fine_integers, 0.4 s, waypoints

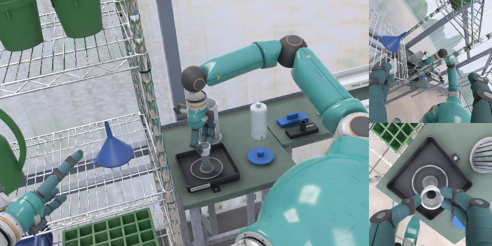R 495 -103 104, 2 -4 -100, 30 -95 4, 29, tips 0 -23 144, 12 24 146, -12 24 146. L 432 348 331, 33 -94 -10, -51 -27 81, 126, tips 0 75 145, 12 -74 147, -12 -74 147. Base. Camera -234 573 858, 64 -54 -55, -70 -70 -12
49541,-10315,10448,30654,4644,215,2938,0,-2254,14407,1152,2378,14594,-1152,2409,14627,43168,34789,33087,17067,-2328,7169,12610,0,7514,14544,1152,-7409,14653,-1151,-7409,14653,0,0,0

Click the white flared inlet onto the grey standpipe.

49541,-10301,9263,30603,4641,165,1486,0,1456,12401,1151,-1010,13093,-1152,-1082,13027,43173,34782,33054,17068,-2328,7169,12610,0,7515,14544,1152,-7410,14652,-1151,-7410,14652,0,12,-4
